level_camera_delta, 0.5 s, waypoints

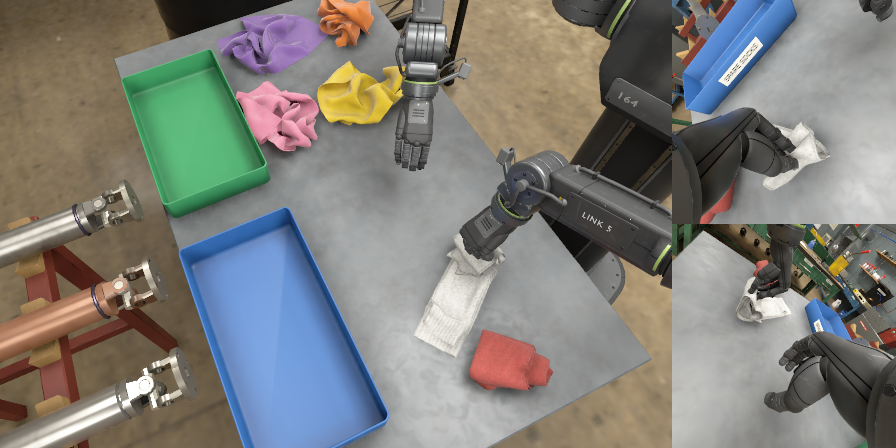R 133 757 564, 0 100 0, -12 0 -99, 40, tips 13 13 104, 17 66 105, 4 66 106, -10 66 102, -23 68 92. L 238 791 393, 29 95 12, 87 -32 37, 3, tips 12 -27 106, 19 -43 106, 2 -43 106, -11 -39 102, -23 -40 92. Base. Camera 1679, -3 88 48, 100 3 0

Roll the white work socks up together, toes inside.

R500500500 L493501490507487487497t501481494i498510496m501506497r500501499l500499500
